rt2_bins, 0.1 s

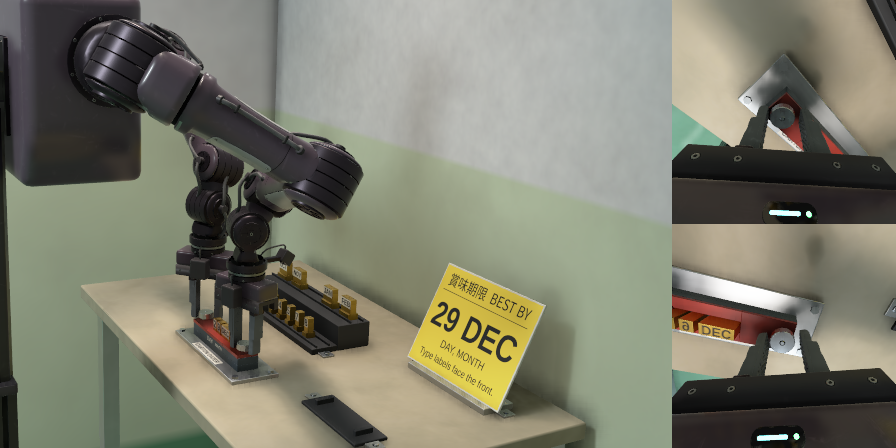R 341 -32 904, 0 0 -100, 31 -95 0, 36. L 343 144 905, 0 0 -100, 67 -74 0, 36. Base. Camera -331 -1431 1513, 50 83 -24, 86 -51 5

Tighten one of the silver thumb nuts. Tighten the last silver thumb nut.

0 128 128 128 128 128 166 170 128 128 128 128 128 167 171 128 128 128
